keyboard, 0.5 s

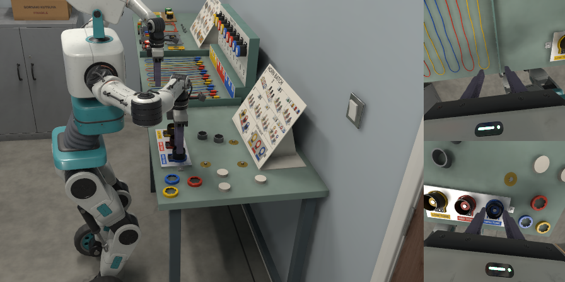R -85 871 1446, 0 100 0, 19 0 -98, 50. L -214 805 1910, 0 100 0, 20 0 -98, 60. Base. Camera 937, 2 50 86, 100 -5 0

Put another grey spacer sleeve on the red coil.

R> d48 r15 w52 z8
